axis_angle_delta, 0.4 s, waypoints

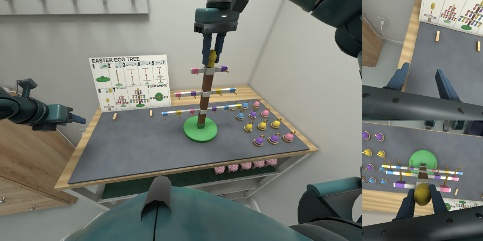R 505 -164 1209, 0 -1 -100, -33 94 -1, 30. L 479 339 1026, 57 0 -82, -1 -100 0, 56. Base. Camera 110 -12 1339, 71 -10 -70, -14 -99 0

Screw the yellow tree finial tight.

right rotation: 0.00 -0.02 -1.00 33.9; gripper: 0.0
base: 0.0 0.0 0.0
